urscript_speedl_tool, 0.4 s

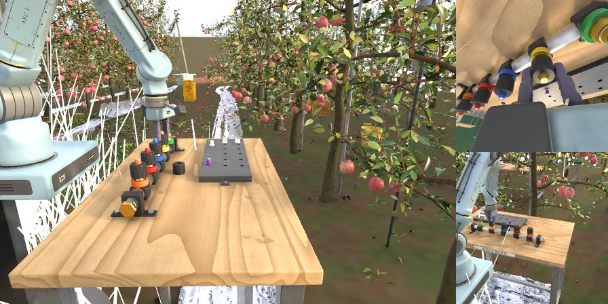R -205 212 829, 0 100 0, 36 0 93, 33. Camera 1155, 0 30 95, 100 0 0

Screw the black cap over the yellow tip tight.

speedl(in_tool([0.005, 0.000, 0.000, 0.00, 0.00, 0.35]), a=5)
rq_move(174)
